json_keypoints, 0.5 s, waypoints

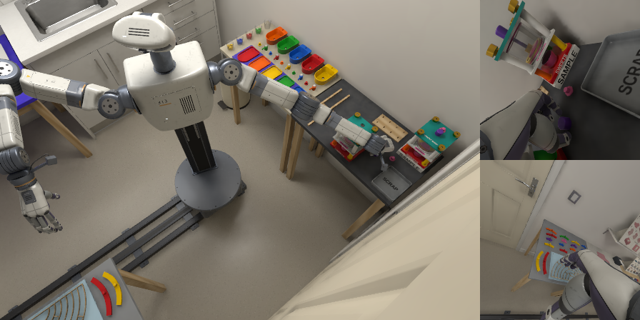R 391 -487 349, 0 0 -100, 100 0 0, 96, tips 15 -12 123, 21 106 124, 4 106 125, -13 107 122, -28 104 102. L 412 816 22, -27 1 -96, -4 -100 0, 22, tips 15 -21 125, 15 -73 125, 6 -44 75, -10 -40 66, -21 -39 60. Base. Camera 891 60 1276, -46 9 -88, 30 95 -6
{"right": {"points": [390.6, -487.2, 468.9, 332.6, -487.1, 348.9, 448.6, -487.0, 348.9], "thumb": [14.9, -12.0, 123.1], "index": [21.1, 105.6, 124.2], "middle": [3.9, 106.3, 125.3], "ring": [-12.6, 106.7, 121.6], "little": [-28.1, 104.4, 102.2]}, "left": {"points": [444.7, 814.8, 136.9, 410.9, 795.2, 21.5, 412.6, 837.4, 21.6], "thumb": [15.0, -21.1, 124.6], "index": [15.5, -72.8, 125.0], "middle": [6.3, -43.9, 74.6], "ring": [-9.7, -40.2, 66.2], "little": [-21.2, -39.1, 59.6]}, "base": [0.0, 0.0, 0.000]}

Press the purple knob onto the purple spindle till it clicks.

{"right": {"points": [390.5, -487.5, 469.4, 332.5, -487.4, 349.4, 448.5, -487.4, 349.4]}, "left": {"points": [444.1, 815.2, 134.2, 410.8, 802.5, 18.8, 411.9, 831.0, 18.9], "thumb": [15.1, -30.8, 124.6], "index": [15.6, -66.3, 125.1], "middle": [6.3, -43.8, 74.7], "ring": [-9.8, -40.4, 66.1], "little": [-21.4, -38.7, 59.3]}}
